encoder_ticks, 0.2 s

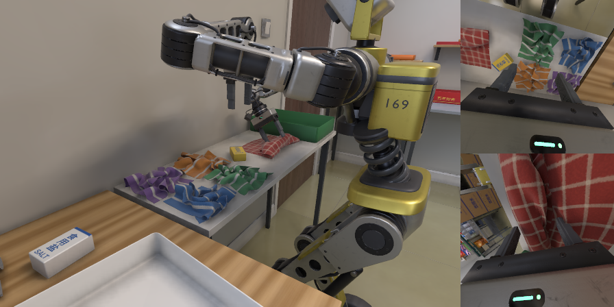R joints 88 36 -116 71 -65 95 -62, 410 -256 38, -58 -3 -82, 82 3 -58, 74. L joints 105 35 -84 116 -73 98 -95, 352 97 251, 0 0 -100, -4 100 0, 79. Torso joints 337. Base. Camera -150 805 413, 57 -75 -35, -79 -61 1
3048,2452,732,2855,1311,3127,1347,74,3237,2445,1093,3365,1220,3160,965,79,337,0,0,2048

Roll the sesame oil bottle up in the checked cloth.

3082,2518,733,2982,1245,3031,1407,74,3237,2444,1093,3363,1220,3160,964,79,336,0,0,2048
